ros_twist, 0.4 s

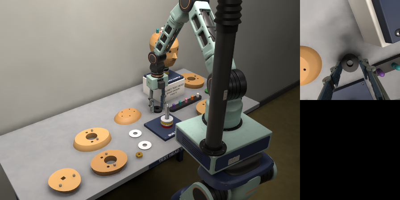R 498 7 25, 0 0 -100, 0 -100 0, 51. Base. Camera -661 691 851, 76 -42 -50, -49 -87 -1

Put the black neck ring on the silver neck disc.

twist: {linear: {x: 0.000, y: 0.000, z: 0.001}, angular: {x: 0.00, y: 0.00, z: 0.00}}
gripper: {position: 0.044}
cmd_vel: {linear: {x: 0.000, y: 0.000}, angular: {z: 0.000}}
